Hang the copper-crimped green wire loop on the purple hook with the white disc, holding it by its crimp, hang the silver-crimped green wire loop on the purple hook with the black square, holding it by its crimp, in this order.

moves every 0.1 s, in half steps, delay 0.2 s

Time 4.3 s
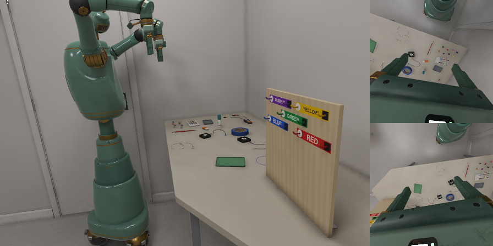C515 R457496566500600500480500598110e394439530 L461504656501600500479500598110e422455717

hold
B500499500
B501496499
B502492497
R501500497 L501500497 B503488496
B503484495
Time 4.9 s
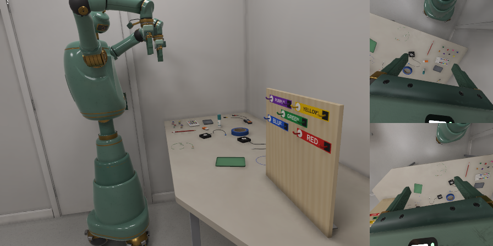C515 R457495565500600500480500598110e394439529 L461504655501600500479500598110e423455717

B504480493
B505476492
B506472491
B507468490
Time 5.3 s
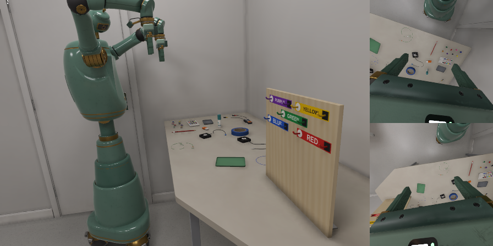C515 R458495556500600500482500598110e395439523 L464504646501600500481500598110e427455709

B508465489
B508462487
B509459486
B510456486
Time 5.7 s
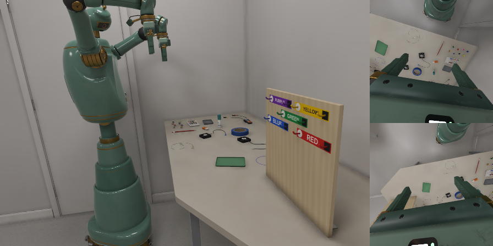C515 R461495540500600500485500599110e396439509 L470504630501600500484500599110e434455695

B510453485
B510450484
B511448483
B511446483
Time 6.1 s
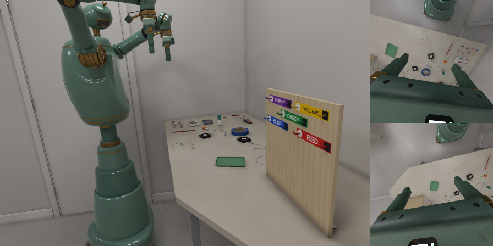C515 R465495517500600500489500599110e398439490 L478504607501600500489500599110e444455674

B511445482
B512444481
B512442481
B512441481
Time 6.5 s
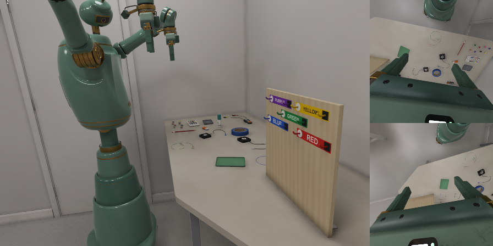C515 R467495489500600500494500600110e399439466 L484504578501600500494500600110e454455647

B512441481
B512440481
B513440481
B513441481
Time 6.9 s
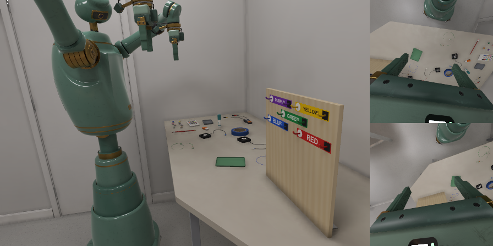C515 R468496459500600500500500600110e399439441 L490504547501600500500500600110e464455618

B512441481
B512442481
B512443481
B511445482
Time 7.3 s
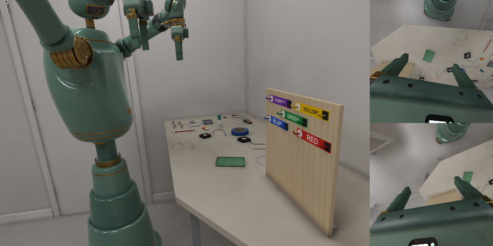C515 R467496429500600500506500600110e397439414 L495504515501600500505500600110e472455588

B511447483
B511449483
B510450484
B510453485
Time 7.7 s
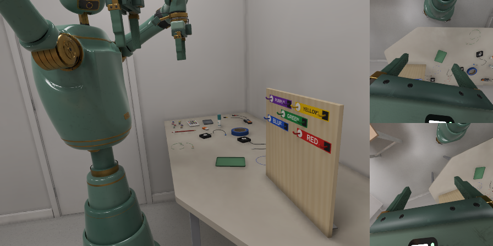C515 R464496401500600500511500599110e394439390 L497504486501600500511500599110e479455559

B509456486
B509459486
B508462487
B507465489
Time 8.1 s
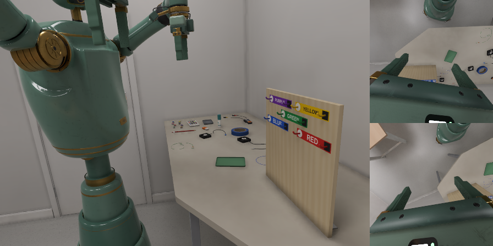C515 R461496378500600500516500599110e390439369 L497504461501600500515500599110e483455534

B507468490
B506472491
B505476492
B505480494
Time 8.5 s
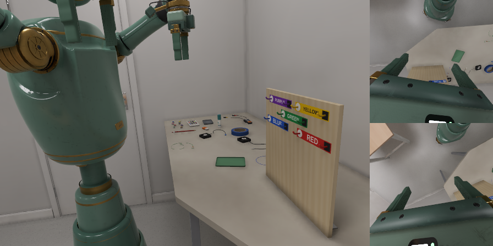C515 R458496361500600500519500598110e387439354 L497504443501600500518500598110e485455516

B504484495
B502488496
B501492497
hold
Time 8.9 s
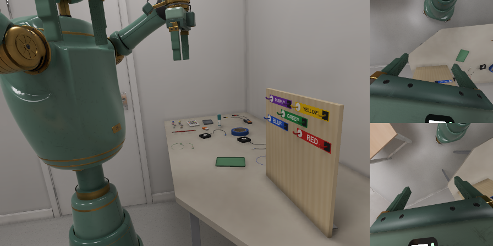C515 R457496352500600500521500598110e385439345 L497504433501600500520500598110e486455505

hold
hold
hold
hold
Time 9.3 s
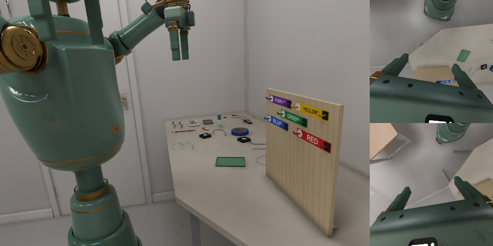C515 R456495350500600500521500598110e384439343 L496504431501600500521500598110e486455502

hold
R498504501 L498504501
R501512502e502506506 L501512502e497506499
R501524502e502520506 L501524502e497516499
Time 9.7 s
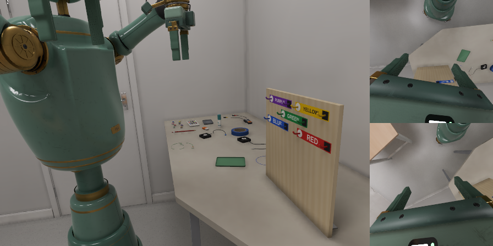C515 R456496350500600500521500598110e384439343 L496504431501600500521500598110e486455502

R500534500e501538502 L500536500e500528500
R500544500e501548494 L500544500e503534501
R500554500e503554491 L500554500e506540501
R500552500e503554491 L500552500e506540501
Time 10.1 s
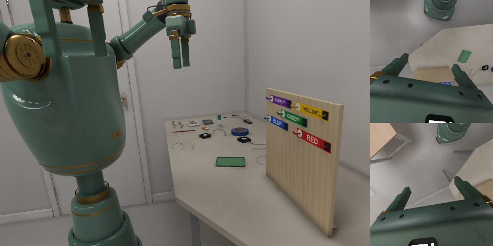C515 R456502350500600500521500598110e384443344 L497511431501600500521500598110e486458502

R500548500e503554491 L501548502e507540500
R500540500e503552491 L501540502e506536501
R498540501e502554489 L500540500e504536499
R498542501e505558485 L498540501e507538500
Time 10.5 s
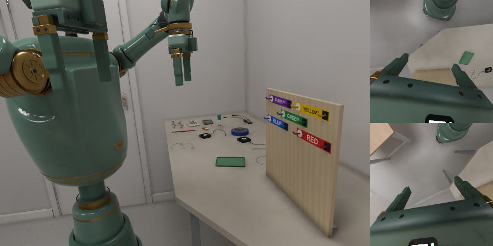C515 R456513350500600500521500598110e384455341 L497522431501600500521500598110e487467503

R500540500e505554490 L498540501501500502500e507536500
R502540499e503544498 L500540500e507536500
R502544499501500502500e506538501 L500540500e507536500
R504542499499500503500e511536502 L498536501e507534503
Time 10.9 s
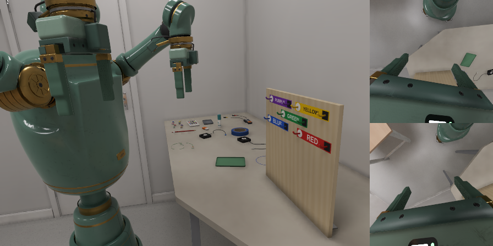C515 R457522350500600500521500598110e385467339 L497531431500600500521500598110e489475503

R509546499499500503500e516538499 L498540501e507534503
R511548498501500504500e516540499 L500540500e508534502
R511550498e518542498 L500540500e508536502
R511550498501500504500e517544496 L498540501e508536502
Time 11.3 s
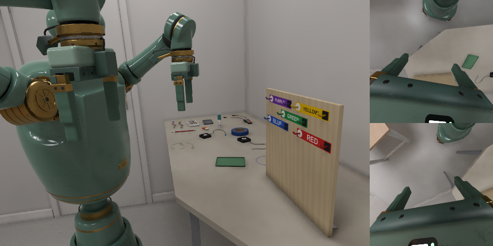C515 R458532350498600500521500598110e387475339 L497540431500600500521500598110e490482503

R511550498501500504500e518544495 L498538501e508534502
R509544499e516540499 L498532501e507530503
R506532498501500502500e510534501 L498524501e504524502
R502516499e506520501 L497512502499500498500e499512503
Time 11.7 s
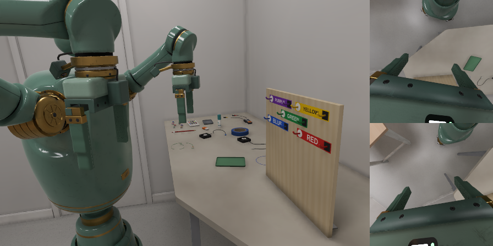C515 R460543349495600501521500598110e391484338 L497548431500600500521500598110e492490503

hold
hold
hold
hold
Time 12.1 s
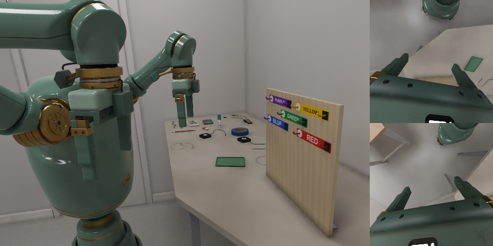C515 R461546349494600501521500598110e392489338 L497550431501600499521501598110e492493503

hold
L500510533500490500460
L500520569500478500460
L503528593500472500460
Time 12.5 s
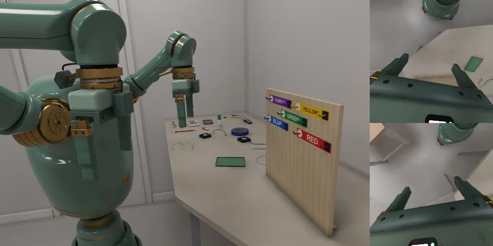C515 R461546349494600501521500598110e392489338 L497551432501600499520500598107e492493503

L503530600501470502460
L503532603501468502466
L503534603500466500500
L502534606500466500500
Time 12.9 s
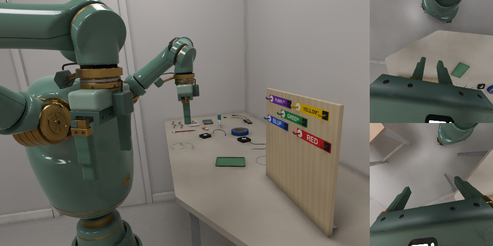C515 R461546349494600502521500598110e392489338 L497557451501600499499501600018e493492520

L502534606503468501500
L503534603503468501500
L503536600501468502500
L504536602501468502500
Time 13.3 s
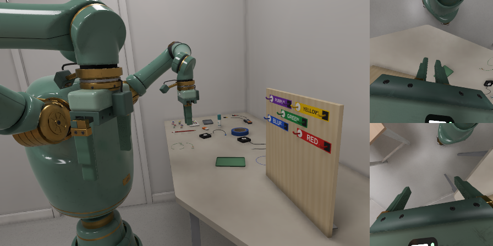C515 R461546349494600502521500598110e392489338 L498564474501600499475501597018e490495542

L503536603503468501500
L503538603502468499500
L504538602502468499500
L503540600503468501500e448574581
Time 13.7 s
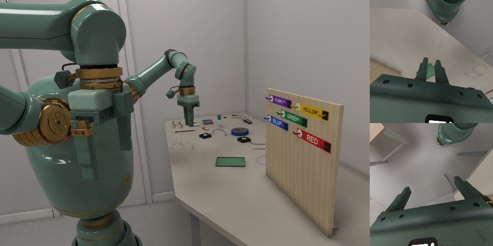C515 R461546349494600502521500598110e392489338 L499572495500600499453501588018e483502562

L503540600503466501500e441588579
L504542602503466501500e433596572
L503542600502468499500e427592560
L503544600502468499500e421582547
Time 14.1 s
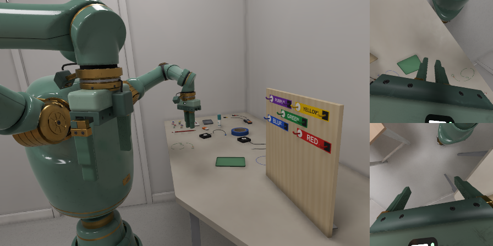C515 R461546349494600502521500598110e392489338 L499581517500600499433501574018e471518580

L504544602503468501500
L505546599503468501500
L505548599503468501500
L505550599503466501500
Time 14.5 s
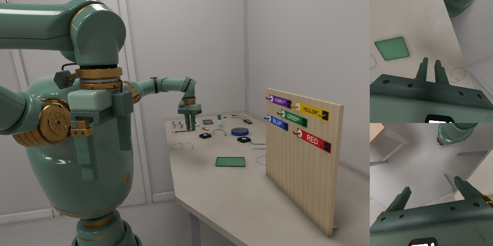C515 R461546349494600502521500598110e392489338 L500591538500600499417501556018e454536591

L503550600502466499500
L504552598502468499500
L504552598503468501500
L504556595503468501500
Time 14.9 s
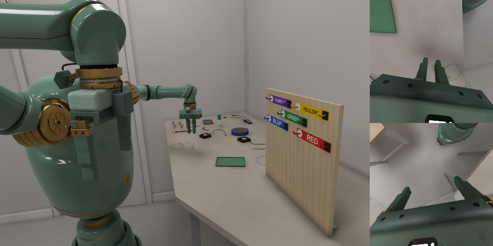C515 R461546349494600501521500598110e392489338 L501602559500600499406500534018e439546594

L502556592502468499500
L503550582502472499500
L502540565502478499500e498492501
R500500500 L502524539504486499500
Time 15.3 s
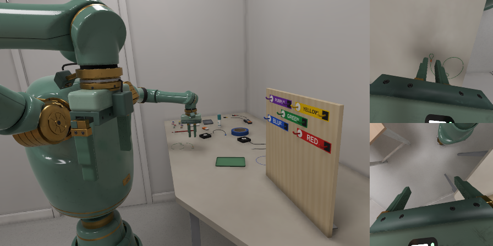C515 R461546349494600501521500598110e392489338 L501613578499600499401500512018e432549594

hold
L499500503502500499500
hold
hold
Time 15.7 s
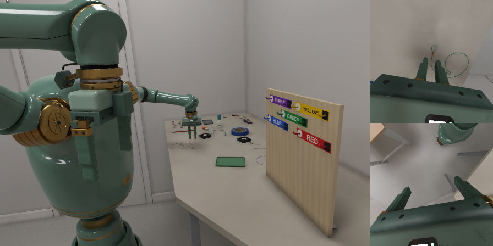C515 R461546349494600501521500598110e392489338 L502618585500600500400500504018e432548595

L498522504500498500500
L494542506500494500500e508486502
L494550506500494500500e516480502
L495548503500494500500e517484501
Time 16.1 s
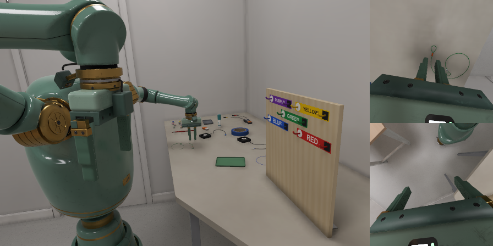C515 R461546349494600501521500598110e392489338 L501621585500600500400500503018e432548595

L498538501e514488500
L500524500e512492500
L500512500499500498500e507496500
hold
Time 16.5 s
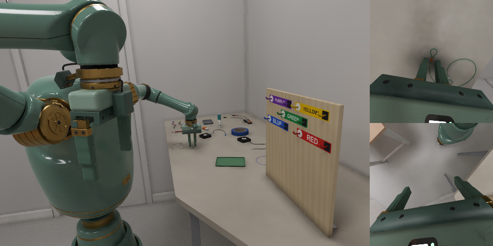C515 R461546349494600501521500598110e392489338 L501630586499600501400499499018e436544595

hold
hold
L498504501500500500482
hold
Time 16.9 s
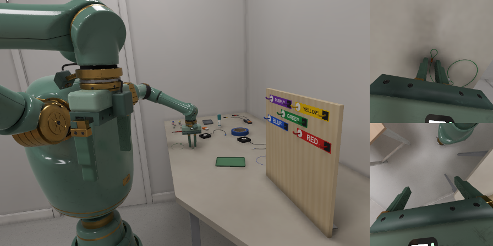C515 R461546349494600501521500598110e392489338 L501631586500600500400500499018e437544595

L500504500
hold
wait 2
L501472497
L503436493500502500500
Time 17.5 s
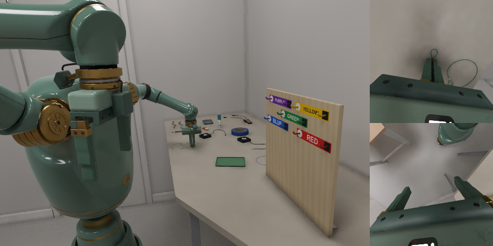C515 R461546349494600501521500598110e392489338 L501631586500600500400500499003e437544595

L503410491499510498500
L503398491501524497500
L505396490505548492500
L505396490504568488500
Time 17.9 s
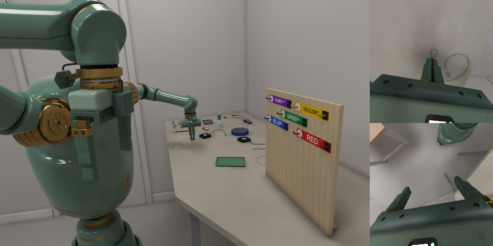C515 R461546349494600501521500598110e392489338 L501617584502600500400502505003e432543595

L505398490506576487500
L506398487510578486500e486506500
L507398486513580487500e496508501
L507398486515578486500e504502502
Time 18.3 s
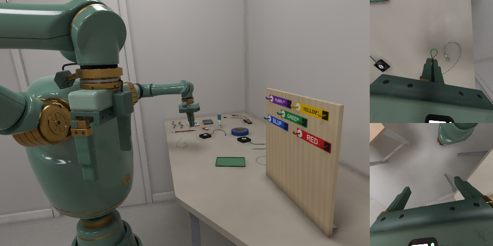C515 R461546349494600501521500598110e392489338 L503595582511599501415509551003e426543595

L508398483517578486500e511496502
L510398482520578487500e521494503
L510398479521578489500e528492503
L511400476523576488500
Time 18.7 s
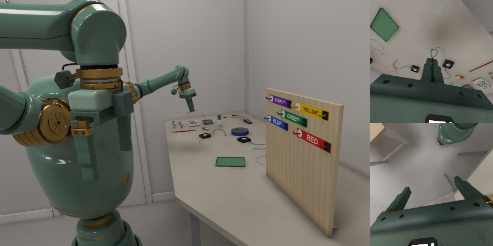C515 R461546349494600501521500598110e392489338 L504573579523597503458507590003e426544595

L515404469526574488500
L520412458528574489500
L526422445530574488500
L530430433532574487500
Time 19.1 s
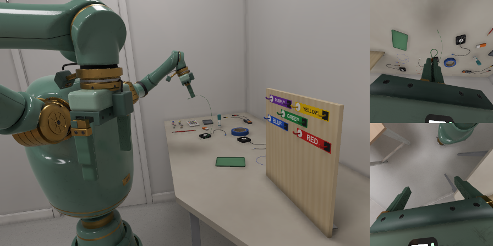C515 R461546349494600501521500598110e392489338 L507552573534594504512492599003e433541595

L534442423535572487500
L536456417537572488500
L538468411537570488500
L538476408538568489500
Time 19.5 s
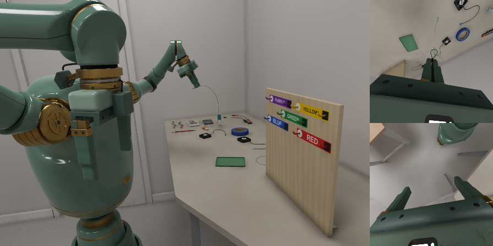C515 R461546349494600501521500598110e392489338 L514539558544589506558466574003e446534594

L541484409540566488500e562468471
L541490409543566489500e562466467
L540496407545564488500
L540500407546564489500
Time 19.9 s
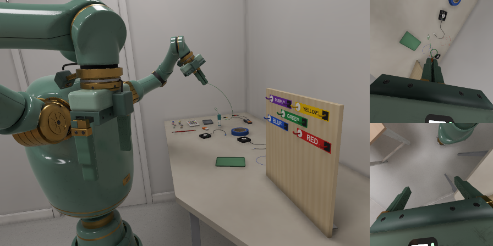C515 R461546349494600501521500598110e392489338 L523534538554584507580446524003e461527588

L540502407548562490500
L543504408550560489500
L544506410550558489500
L544510410553558490500
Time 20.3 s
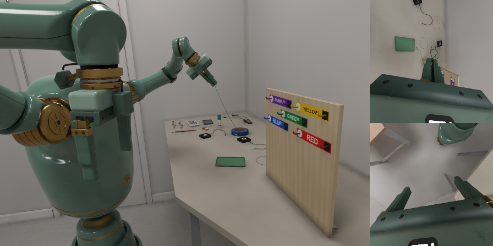C515 R461546349494600501521500598110e392489338 L532534518564577508574442465003e476522578

L545512411556556490500
L548514412556554490500
L549516413557552489500
L550520415559552488500
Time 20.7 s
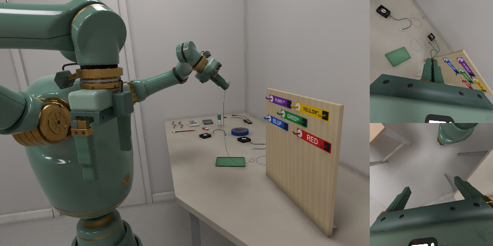C515 R461546349494600501521500598110e392489338 L542536498572569509546463419003e491523563

L551522417560550490500
L551526421558544491500
L548526431541530493500
L538524444520514494500
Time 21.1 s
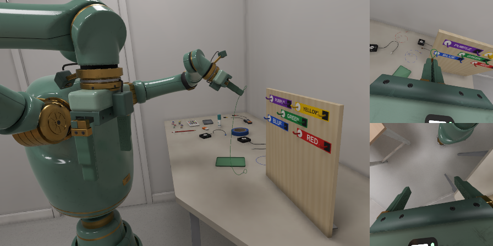C515 R461546349494600501521500598110e392489338 L553541480580560509510503401003e502529545

L522514471507506496500
L507504493
hold
hold
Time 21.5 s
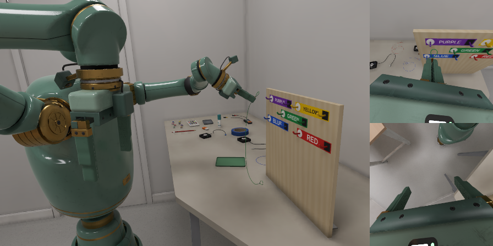C515 R461546349494600501521500598110e392489338 L559545470582556510499518402003e505535533

hold
hold
L514504507
L529510515501498502500
